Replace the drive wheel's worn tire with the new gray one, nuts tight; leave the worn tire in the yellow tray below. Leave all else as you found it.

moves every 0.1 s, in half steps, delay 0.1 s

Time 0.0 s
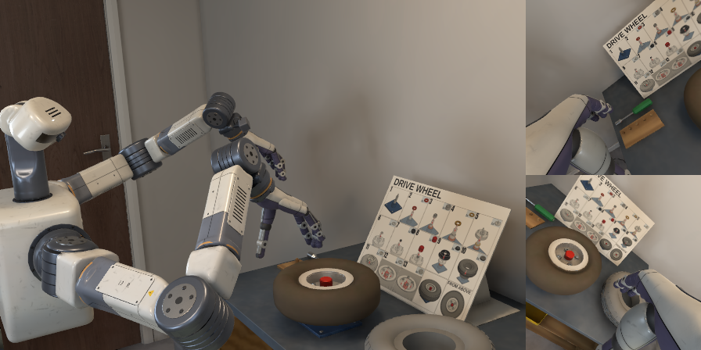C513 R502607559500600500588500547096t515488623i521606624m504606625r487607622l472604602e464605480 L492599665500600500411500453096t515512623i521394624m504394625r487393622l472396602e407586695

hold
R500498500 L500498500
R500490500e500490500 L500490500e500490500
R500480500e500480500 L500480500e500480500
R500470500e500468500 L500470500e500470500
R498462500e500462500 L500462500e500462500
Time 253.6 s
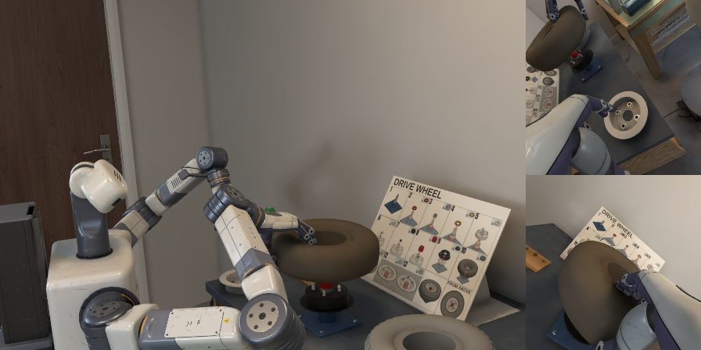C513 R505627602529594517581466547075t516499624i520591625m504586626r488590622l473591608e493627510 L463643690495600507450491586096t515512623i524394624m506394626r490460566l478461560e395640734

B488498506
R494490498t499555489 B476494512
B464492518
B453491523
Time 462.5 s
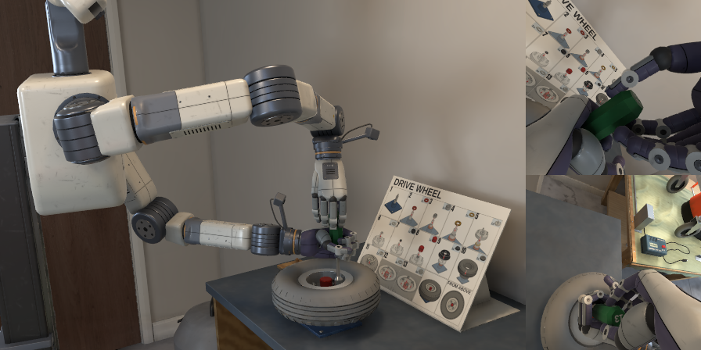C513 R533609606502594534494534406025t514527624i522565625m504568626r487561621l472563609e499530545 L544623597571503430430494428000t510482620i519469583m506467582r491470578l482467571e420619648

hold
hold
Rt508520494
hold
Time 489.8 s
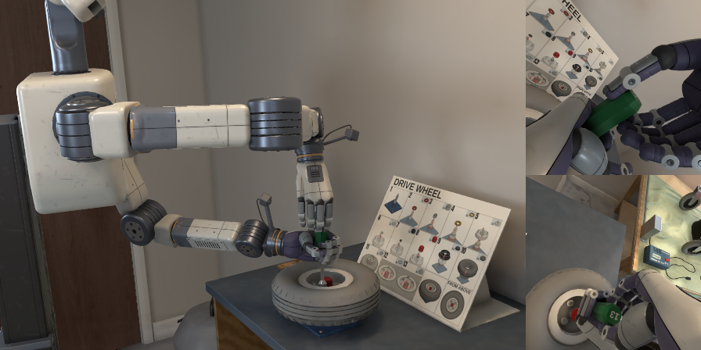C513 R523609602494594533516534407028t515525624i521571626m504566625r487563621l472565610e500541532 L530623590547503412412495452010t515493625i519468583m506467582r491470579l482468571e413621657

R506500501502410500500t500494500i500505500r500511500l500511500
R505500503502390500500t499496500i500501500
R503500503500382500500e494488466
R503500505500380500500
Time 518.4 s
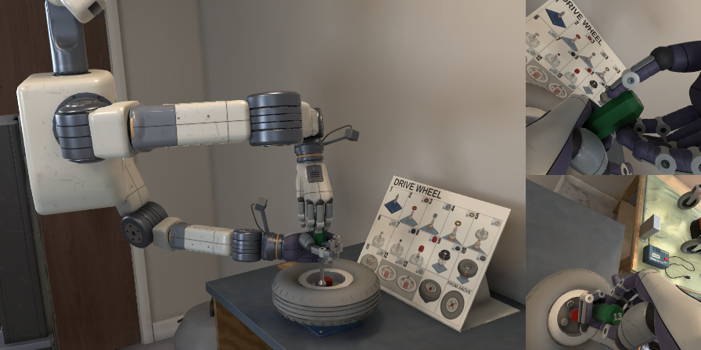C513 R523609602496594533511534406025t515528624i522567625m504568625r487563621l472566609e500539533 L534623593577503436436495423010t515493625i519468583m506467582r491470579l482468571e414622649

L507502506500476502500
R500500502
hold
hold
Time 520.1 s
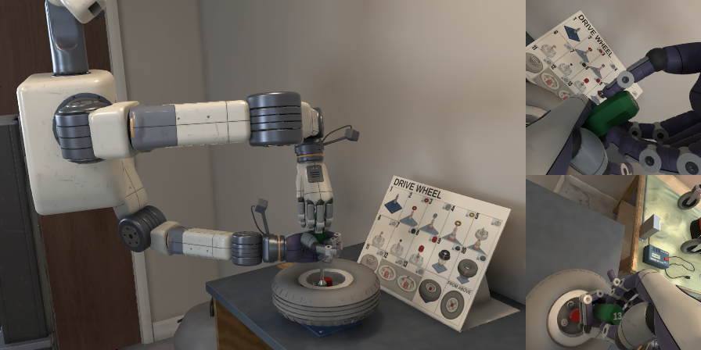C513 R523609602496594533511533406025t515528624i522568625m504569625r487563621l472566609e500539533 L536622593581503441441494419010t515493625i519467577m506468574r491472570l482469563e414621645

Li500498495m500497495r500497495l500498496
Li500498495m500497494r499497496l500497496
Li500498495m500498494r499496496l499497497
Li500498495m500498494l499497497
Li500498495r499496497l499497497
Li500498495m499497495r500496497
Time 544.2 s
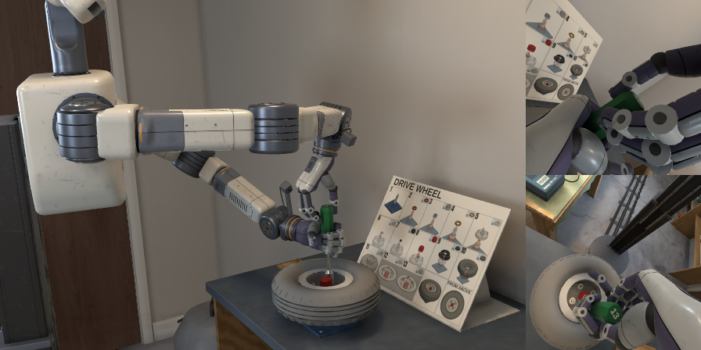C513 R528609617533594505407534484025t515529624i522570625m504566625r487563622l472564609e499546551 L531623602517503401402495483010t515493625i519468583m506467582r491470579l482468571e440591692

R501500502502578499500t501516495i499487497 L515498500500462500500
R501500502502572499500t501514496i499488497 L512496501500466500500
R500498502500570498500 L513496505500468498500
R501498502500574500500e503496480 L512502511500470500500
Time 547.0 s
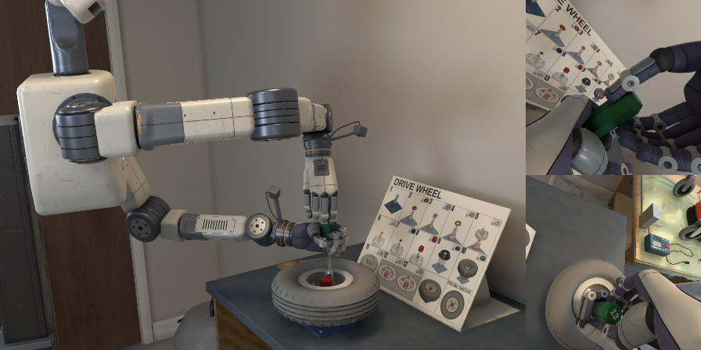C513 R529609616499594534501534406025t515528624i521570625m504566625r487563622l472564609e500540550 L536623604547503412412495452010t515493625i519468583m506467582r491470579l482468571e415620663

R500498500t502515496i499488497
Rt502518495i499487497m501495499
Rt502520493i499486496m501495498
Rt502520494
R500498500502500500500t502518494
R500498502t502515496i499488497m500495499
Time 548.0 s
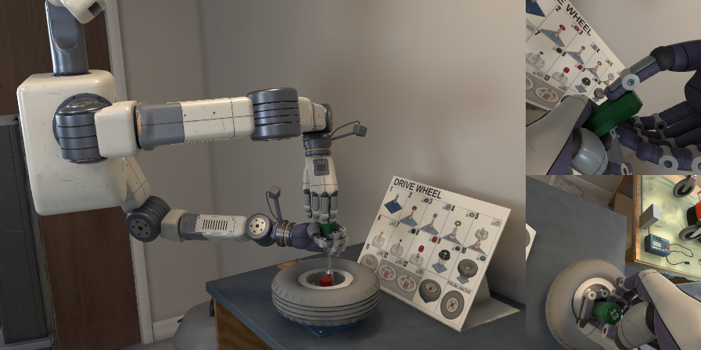C513 R529609617499594534502534406025t516528624i521570625m504566625r487563622l472564609e500539550 L536623604547503412412495452010t515493625i519468583m506467582r491470579l482468571e415620663

R500498500500498500500t500506498i500495499m500498499
R500498500500496500500t500499500i500501500m500501500
R500498500500480500500t500498500i500503500m500503500r500503500l500503500
R502500500502456500500t500496500i500504500m500505500r500505500l500505500e501490488
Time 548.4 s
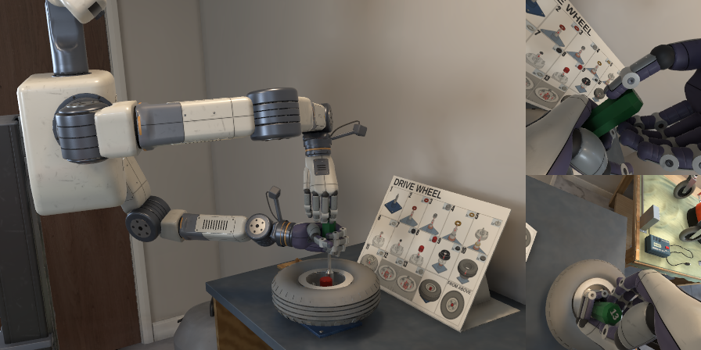C513 R529609617498594534504534406027t515527624i521572625m503566625r487563622l472564609e500539550 L536623604547503412412495452010t515493625i519468583m506467582r491470579l482468571e415620663

R504500501502426500500t500492500i500506500m500507500r500511500l500511500
R504500501500402500500t500494500i500503500e501482473
R506500501500386500500i500499500l500506500
R505500503500380500500i500497500
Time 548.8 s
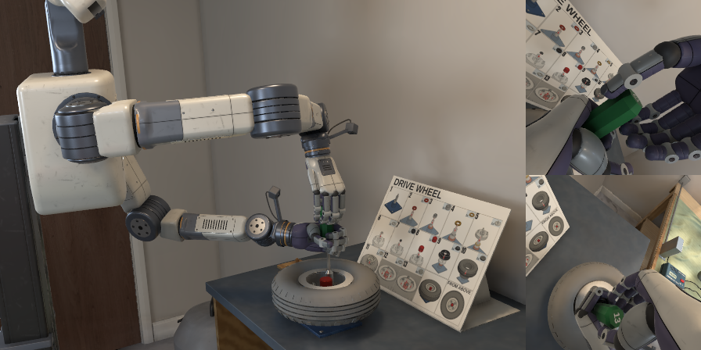C513 R529609617481594528553534422040t515520624i521577625m503573625r487573622l472575609e500536545 L536623604547503412412495452010t515493625i519468583m506467582r491470579l482468571e415620663

R503500505500380500500e501496465
R500500506500380500500
R500500506500380500500e500500469
R499500506500380500500
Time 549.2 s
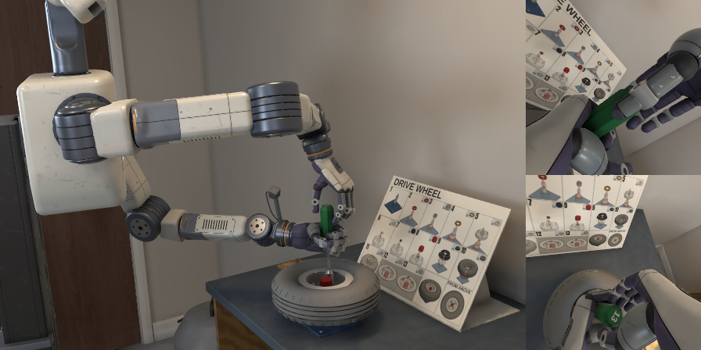C513 R529609617466594504593535487039t515519624i521574625m503574625r487574622l472576609e500536539 L536623604547503412412495452010t515493625i519468583m506467582r491470579l482468571e415620663

R499500506502380500500e499508473
R497500505502380500500
R497500503500378498500
R495500503500378498500e501522494
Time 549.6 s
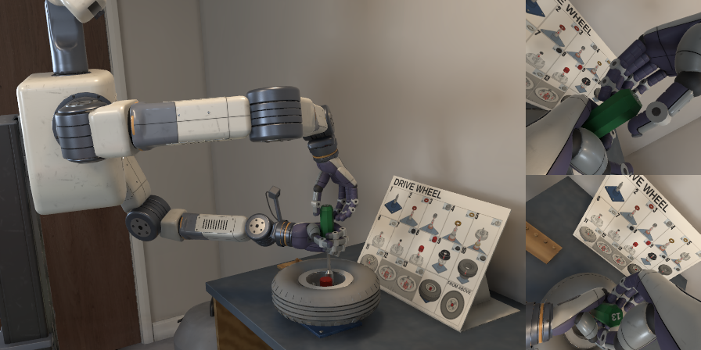C513 R528609617473594478572535560039t515519624i521574625m503574625r487574622l472576609e500539535 L536623604547503412412495452010t515493625i519468583m506467582r491470579l482468571e415620663

R496502501500380500500
R494500500500380500500
R494500500500378500500e502522525
R494500500500378500500
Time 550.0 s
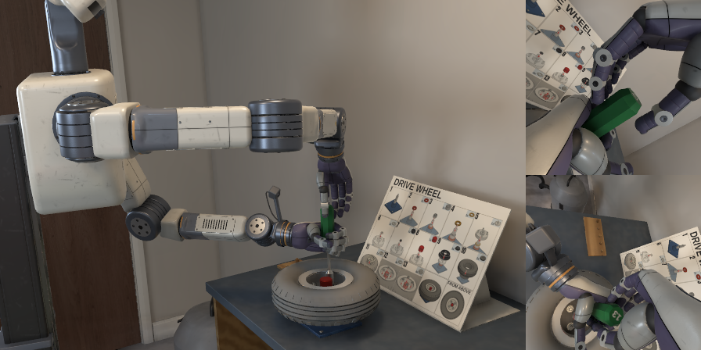C513 R528609617499594466504534594039t515519624i521574625m503574625r487574622l472576609e500544537 L536623604547503412412495452010t515493625i519468583m506467582r491470579l482468571e415620663

R494500499500380500500
R495500497500380500500e500512539
R497500495500380500500
R497500495500380500500
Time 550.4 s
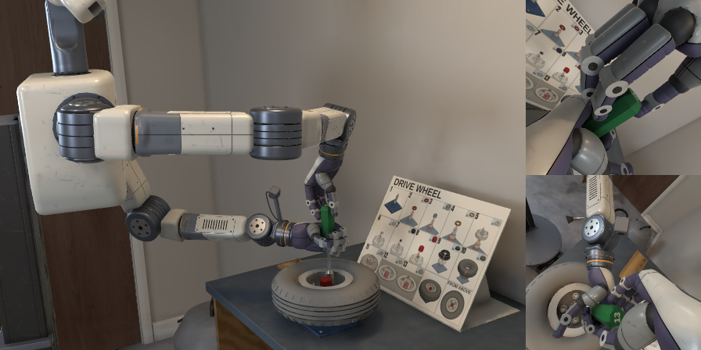C513 R528609617525594476432534565039t515519624i521574625m503574625r487574622l472576609e500547544 L536623604547503412412495452010t515493625i519468583m506467582r491470579l482468571e415620662

R498500493500380500500e499498537
R500500494500382500500
R501500494500380500500
R501500494500380500500e499488520
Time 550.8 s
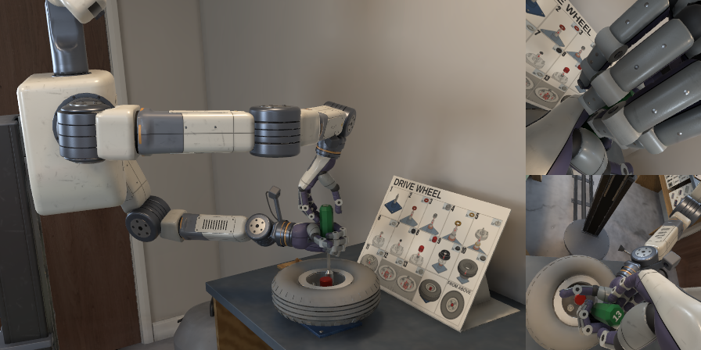C513 R528609617534594502406534494039t515519624i521574625m503574625r487574622l472576609e499547550 L536623604547503412412495453010t515493625i519468583m506467582r491470579l482468571e415620663

R503500495500380500500
R505500495498382500500
R503500497498412500500e500486502
R500500498500458500500
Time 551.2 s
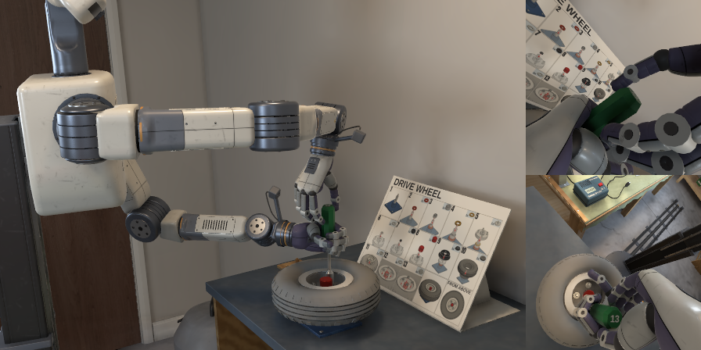C513 R528609617522594526440534428039t515519624i521574625m503574625r487574622l472576609e499544552 L536623604547503412412495452010t515493625i519468583m506467582r491470579l482468571e415620663

R500500500
hold
hold
hold
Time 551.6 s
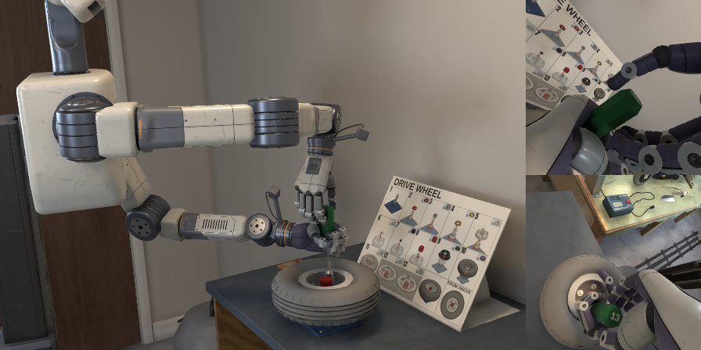C513 R528609617519594529448535422039t515519624i521574625m503574625r487574622l472576609e499543552 L536623604547503412412495452010t515493625i519468583m506467582r491470579l482468571e415620663

hold
hold
R500502500
hold
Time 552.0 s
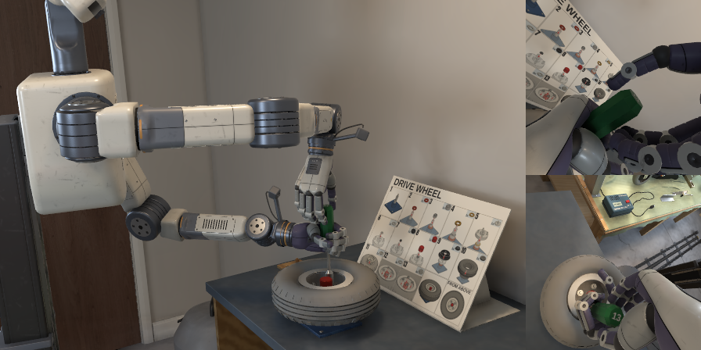C513 R528609617519594529448535422039t515519624i521574625m503574625r487574622l472576609e499543552 L536623604547503412412495452010t515493625i519468583m506467582r491470579l482468571e415620663

hold
hold
hold
R500500500500504500500t500505500i500495500m501496500r500495500l500495500
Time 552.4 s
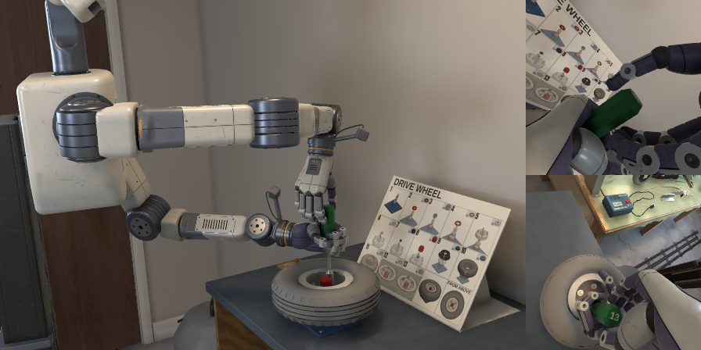C513 R528609617519594529447535422039t515519624i521574625m503574625r487574622l472576609e499544552 L536623604547503412412495452010t515493625i519468583m506467582r491470579l482468571e415620663

R500500500500510500500
R498500501500528500500i500495500m500496500r500495500l500495500
R497500503500548500500t500504500i500495500m500496500r500495500l500495500
R497500503500580500500t500499500i500499500m500496500
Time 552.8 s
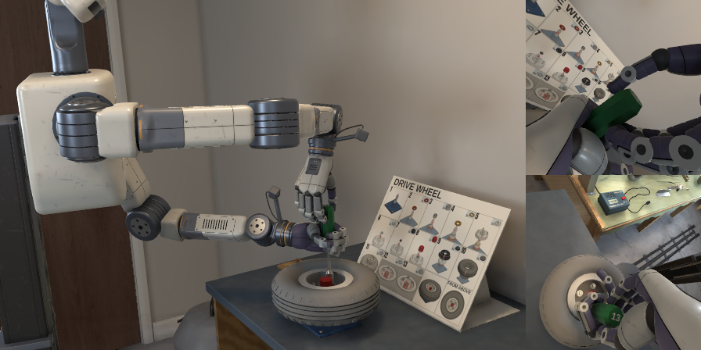C513 R528609617523594526438535430031t515523624i521569626m504569625r487569622l472571609e499545552 L536623604547503412412495452010t515493625i519468583m506467582r491470579l482468571e415620663

R497500505500604500500t500499500i500499500m500499501r500496500l500496500e501508496
R499500506500618500500t502517496i499490497m500498499r500497500 Le500502500
R499498506500620500500t504535487i499482494m500493497
R501498504500618500500t506545478i499475490m500489495
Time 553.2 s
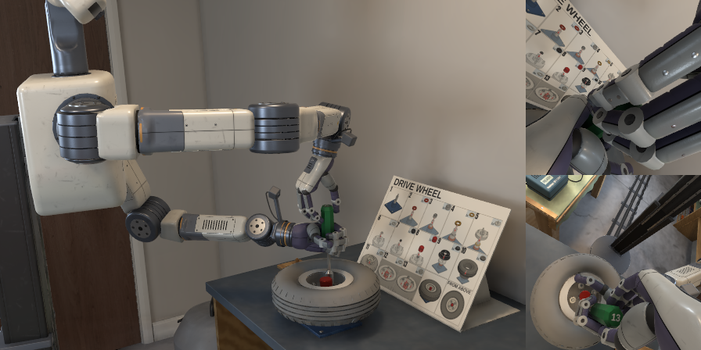C513 R528609617534594504407535488027t515526624i521568625m504567625r487564622l472566609e499546550 L536623604547503412412495453010t515493625i519468583m506467582r491470579l482468571e415620663

R501500504502620500500t505540481
R503500505500622498500t505538482i499473490m501486495r500499500l500498500e502498459
R507500504500622498500t505535485i498474491m501486495 L500500500
R508500502500622498500t505530488i498478493m501488496r500499500
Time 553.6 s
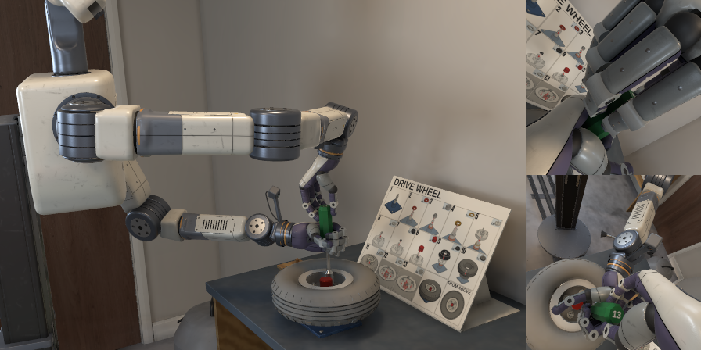C513 R528609617525594478428534561025t514529623i523569626m504569625r487563622l472565609e500547543 L536623604547503412412495452010t515493625i519468583m506467582r491470579l482468571e415620663

R508500502500620498500t505526491i498481494m500489496e502482461
R506500500499620498500t504522493i498482495m501490497e501474465
R507500498498620500500t504520494i498483496m500491497
R507500498498620500500t503519494i499485496m501492497e502472478
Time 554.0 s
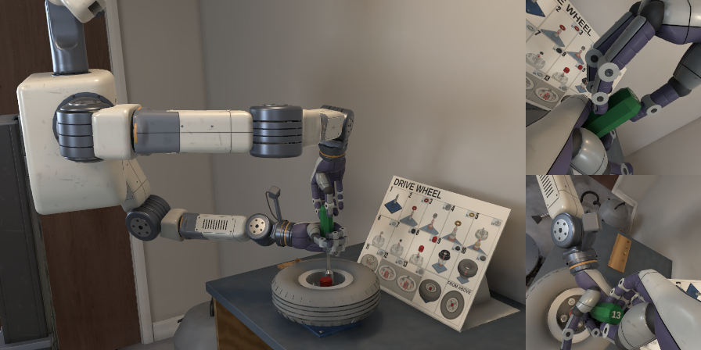C513 R528609617501594466497534594026t515528624i521569626m504568625r487562622l472564609e500544536 L536623604547503412412495452010t515493625i519468583m506467582r491470579l482468571e415620663

R507500498498620500500t502515496i499487497m501494498
R505500497498622500500t502514496m501495498
R503500495500620500500t502517495i499486496m500494498e500474502
R503500495500620500500t502518495i499485496
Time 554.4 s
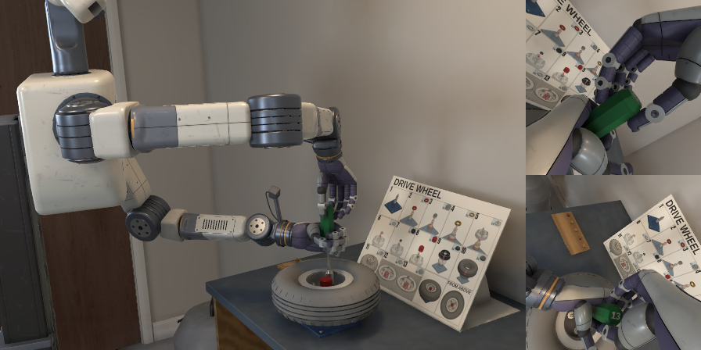C513 R529609617475594477568534565026t515527624i521569626m504567625r487562622l472564609e500538534 L536623604547503412412495453010t515493625i519468583m506467582r491470579l482468571e415620663

R501500494498622500500t502522493i499483495m500493497e500480523
R499500496498622501500t503523493i499482495
R499500496500620502500t503525492e500492531
R499500496500620502500t504526491i499481494m501492497
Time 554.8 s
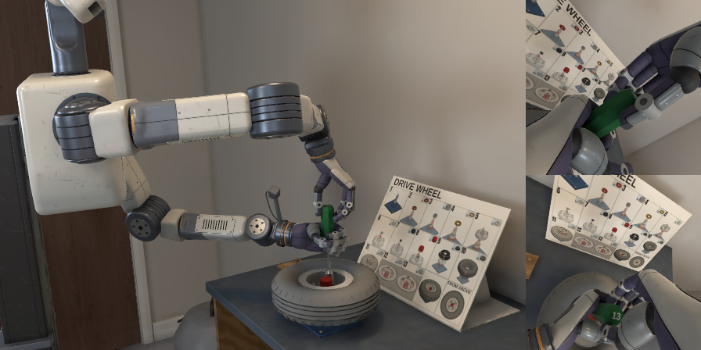C513 R529609617466594503594534493026t515527624i521568626m503567625r487562622l472564609e500536539 L536623604547503412412495452010t515493625i519468583m506467582r491470579l482468571e415620663

R497500495500620500500e500500539
R495500495500620502500t503525491
R495500497500620502500e499510537
R494500499500620502500t503523493i499482495
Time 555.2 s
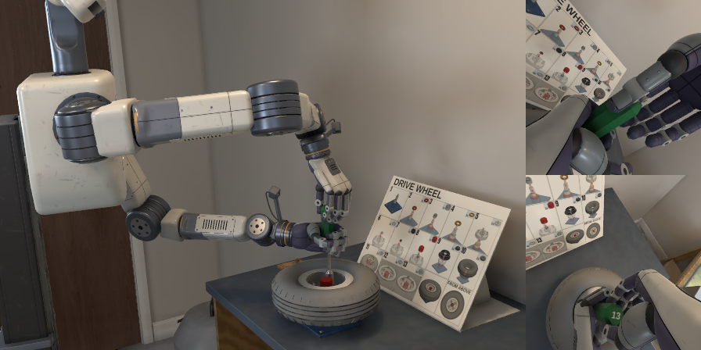C513 R529609616479594527558534426025t515528624i522569626m504567625r487562622l472564609e500537546 L536623604547503412412495452010t515493625i519468583m506467582r491470579l482468571e415620663

R494500500500612500500e497510528
R496500501500574500500t503521493i499483495m501493498
R498500500502532500500t503520494i498484495
Rt503519494m500494498
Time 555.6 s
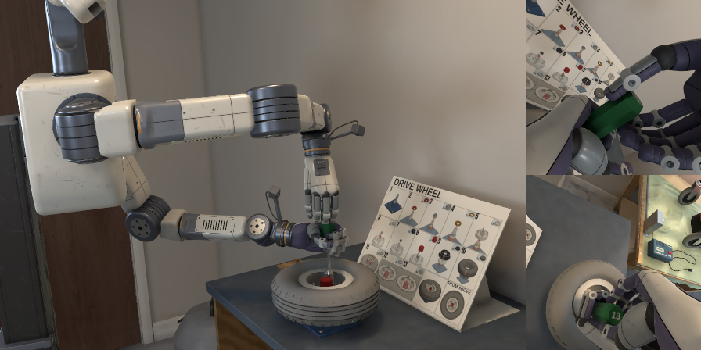C513 R528609617499594533503533406026t515527624i522568626m504567625r487562622l472564609e499538550 L536623604547503412412495452010t515493625i519468583m506467582r491470579l482468571e414620663

hold
Ri499485496
Ri499484495
Rt502517495i499486496m501495498
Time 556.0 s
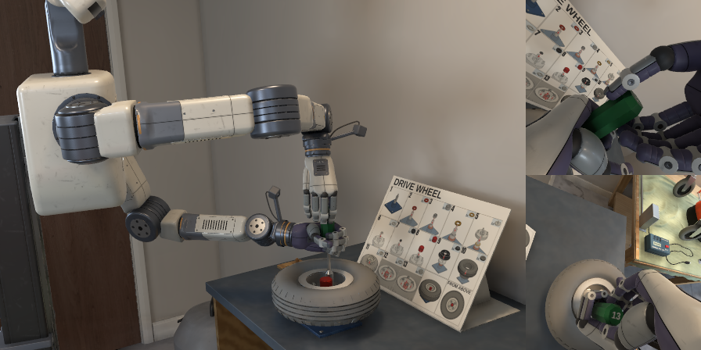C513 R528609617499594534502534406026t515527624i521569626m503567625r487562622l472564609e500538550 L536623604547503412412495452010t515493625i519468583m506467582r491470579l482468571e414620663

R501500502500498500500t501507499i500494499m500498500
R502500500500494500500t500499500i500501500m500501500r500501500l500501500
R502500500500476500500t500498500i500503500m500503500r500503500l500503500
R502500500502454500500t500496500i500505500m500505500r500505500l500505500
R504500501502424500500t500494500i500505500m500506500r500511500l500511500
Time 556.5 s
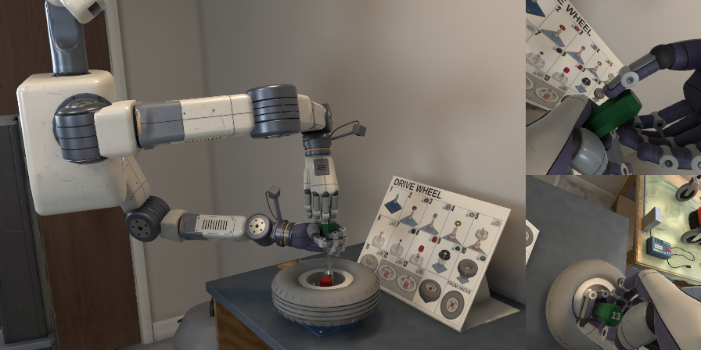C513 R529609617495594533512534407031t515525624i521571626m503569625r487564622l472566609e500538549 L536623604547503412412495452010t515493625i519468583m506467582r491470579l482468571e414620663

R504500501500400500500t500495500i500502500m500504500e501488471
R505500503500384500500
R505500505500382500500e500486467
R503500505500380500500
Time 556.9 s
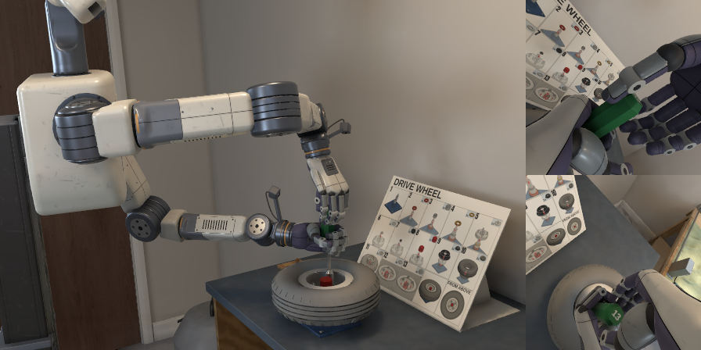C513 R529609617474594523569534436040t515519624i521574626m503574625r487574622l472576609e500536543 L536623604547503412412495453010t515493625i519468583m506467582r491470579l482468571e415620663

R500500506500380500500
R500500506500378500500e499500465
R499500506502380500500
R499498504502380500500
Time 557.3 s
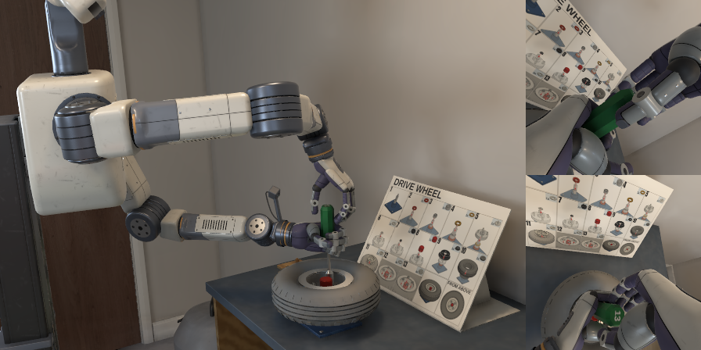C513 R529609617466594497593535508040t515519624i521574626m503574625r487574622l472576609e500536537 L536623604547503412412495452010t515493625i519468583m506467582r491470579l482468571e415620663

R497500505500380500500e500516484
R497500503500380498500
R495500503500380498500
R494502500500380500500
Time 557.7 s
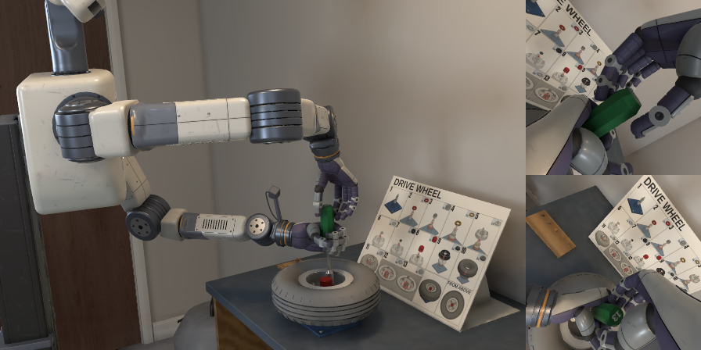C513 R528609617479594472556534575040t515519624i521574626m503574625r487574622l472576609e500540535 L536623604547503412412495452010t515493625i519468583m506467582r491470579l482468571e415620663

R494500500500380500500e502522517
R494502500500378500500
R494500500500378500500
R494500499500380500500e501516537
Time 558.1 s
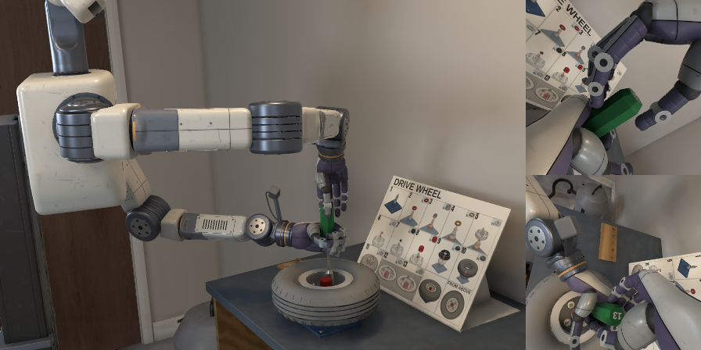C513 R528609617507594466482535592040t515519624i521574626m503574625r487574622l472576609e500545539 L536623604547503412412495453010t515493625i519468583m506467582r491470579l482468571e415620663

R495500497500380500500
R497500495500380500500
R498502493500378500500e498506539
R500500494500378500500
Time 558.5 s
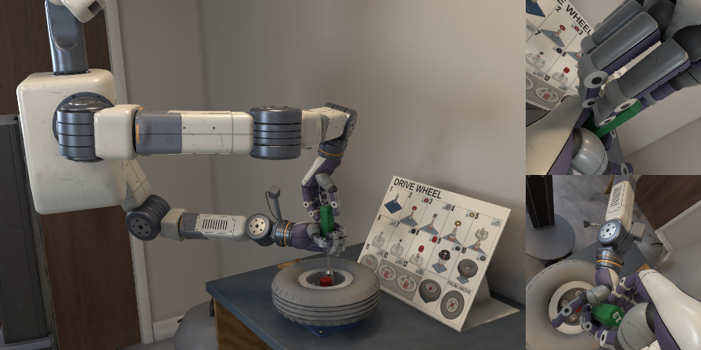C513 R528609617529594482420534549040t515519624i521574626m503574625r487574622l472576609e500547546 L536623604547503412412495452010t515493625i519468583m506467582r491470579l482468571e415620663

R500500494500380500500e499490535
R500500494500380500500
R503498495500380500500
R503500495500378500500e499490512
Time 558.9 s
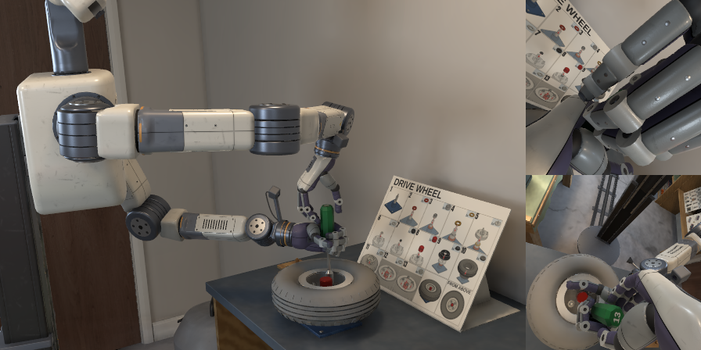C513 R528609617533594510410535473040t515519624i521574626m503574625r487574622l472576609e499546551 L536623604547503412412495452010t515493625i519468583m506467582r491470579l482468571e415620663

R505500495498384500500
R503500497498418500500
R500500500500462500500
R500500500500490500500
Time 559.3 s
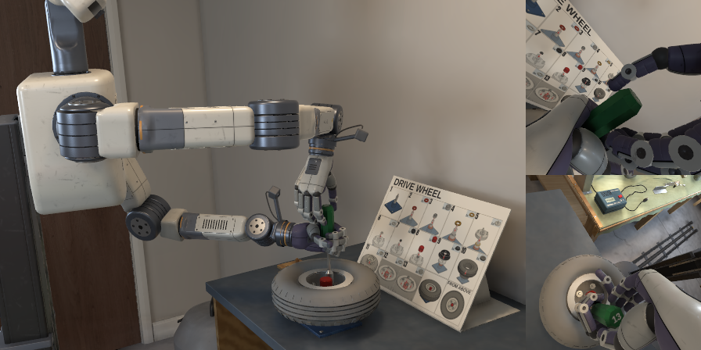C513 R528609617520594528447534423040t515519624i521574626m503574625r487574622l472576609e499544552 L536623604547503412412495452010t515493625i519468583m506467582r491470579l482468571e415620663

hold
hold
R500500502500504500500t500506500i500494500m501495500r500495500l501495500
R500500502500512500500
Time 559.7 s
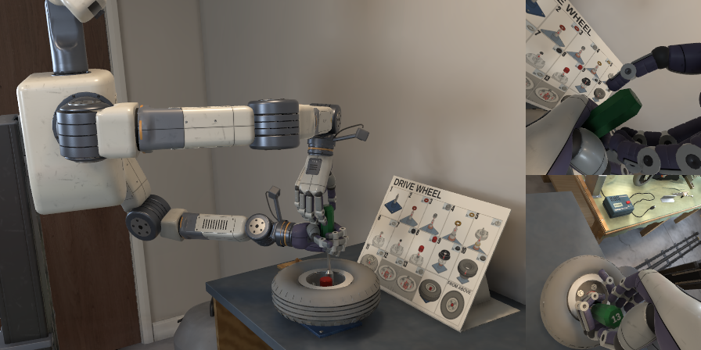C513 R528609616519594528448534422039t515519624i521574626m504574625r487574622l472576609e499544552 L536623604547503412412495452010t515493625i519468583m506467582r491470579l482468571e415620663

R498500501500530500500i500494499m500495500r500495500e501498504
R498500501500550500500t500504500i500495499m500495500r500495500l500495500 Le500504500
R497500503500580500500t500507499i500495499m500499500r500494500l500494500
R497500505502604500500t503525492i499487496m500495498
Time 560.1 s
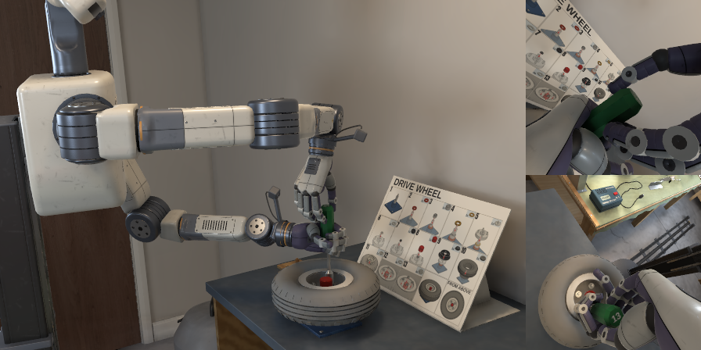C513 R528609617526594522430534438029t515524624i521568625m504567625r487567622l473569609e499544552 L536623604547503412412495453010t515493625i519468583m506467582r491470579l482468571e415620663

R499500506502616500500t505539483i499478493m500491496e502512486
R501500504500620500500t506540481i499476491m500489495
R501500504500620500500i499474491m501487495r500498500l500498500
R503500505500622498500t505536484i499474491e503500464
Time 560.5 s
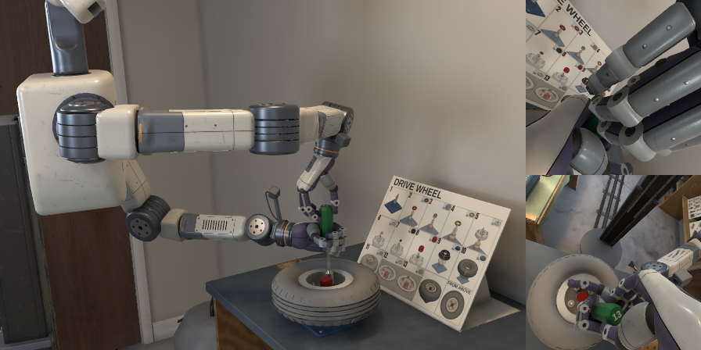C513 R528609617534594497406534507025t515529623i521569625m503568625r487563622l473565609e499547549 L536623604547503412412495452010t515493625i519468583m506467582r491470579l482468571e415620663

R505500505500620498500t505532487i499477493m501488496
R507500504500622498500t504528489i499480494m501489496
R505500503500622498500t503524492i499482495m501490497e501488455
R506500501499620498500t503521493i499483496m500491497
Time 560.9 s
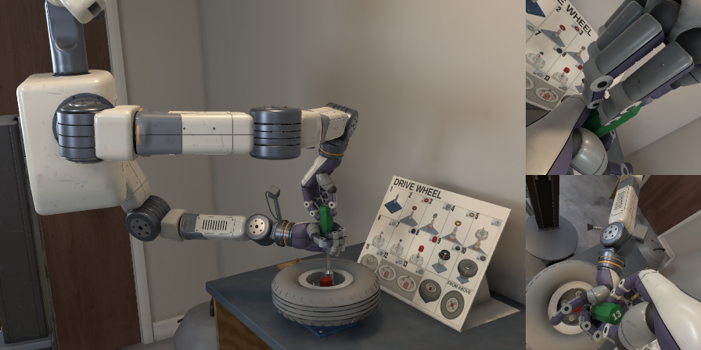C513 R528609617520594473443533575025t515529624i521569626m504569625r487562622l473564609e500546541 L536623604547503412412495452010t515493625i519468583m506467582r491470579l482468571e415620663

R506500500499618498500t503519494i499484496
R507500498499620498500t503518494i499486496m500492497e501474473
R507500498498620500500t503516496i500487497m501493498
R505500497498620500500i500486497m501494498
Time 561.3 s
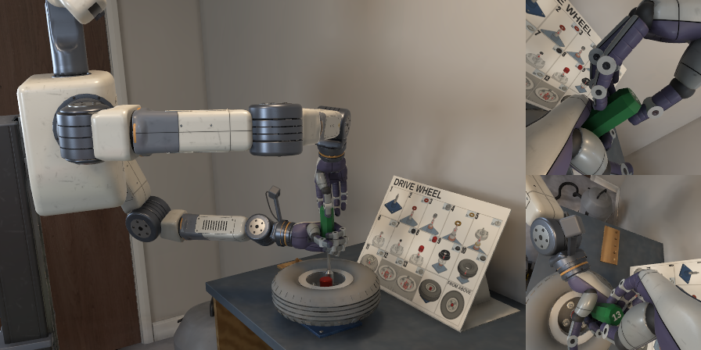C513 R528609617494594467517534593026t515527624i521569626m503568625r487562622l473564609e500542535 L536623604547503412412495453010t515493625i519468583m506467582r491470579l482468571e415620663

R505500497498620500500t502518495i500485496e500470500
R503500495500622500500i499486496
R503500495500622500500e500476515
R501500494500622500500
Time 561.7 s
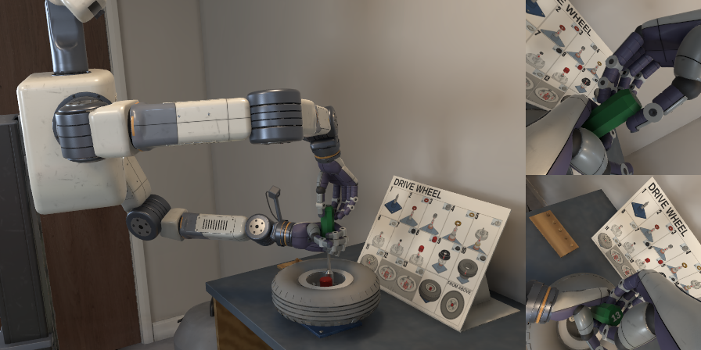C513 R529609617471594482580534550026t515527624i522568626m504567625r487562622l473564609e500537535 L536623604547503412412495452010t515493625i519468583m506467582r491470579l482468571e415620663

R501500494498622501500e500486531
R499500496500622502500
R497500495500620502500t503520494e500492539
R495500495500620502500
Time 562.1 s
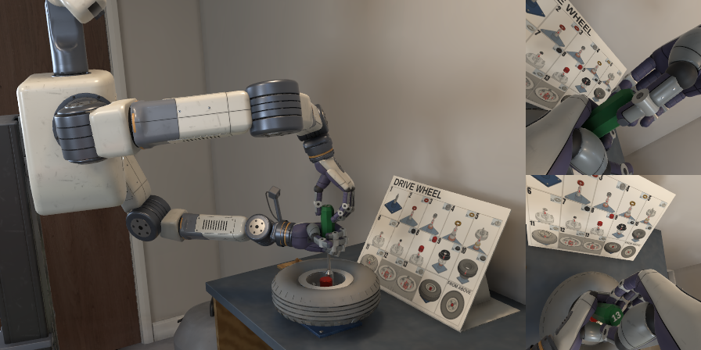C513 R529609617468594510590534474026t515527624i521568626m504567625r487562622l473564609e500535541 L536623604547503412412495453010t515493625i519468583m506467582r491470579l482468571e415620663

R495500495500622502500
R495500497500620502500
R494500499500620500500e498512532
R494500500500612500500
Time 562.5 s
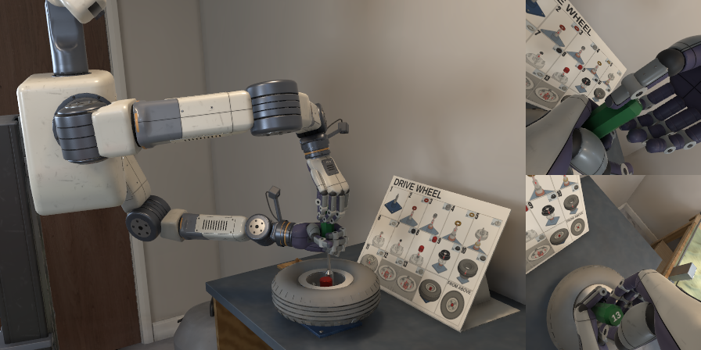C513 R529609616485594530541534415026t515527624i521568626m504567625r487562622l473564609e500537548 L536623604547503412412495452010t515493625i519468583m506467582r491470579l482468571e415620663

R496500501500574500500
R498500500501530502500
R500500500502506500500
hold
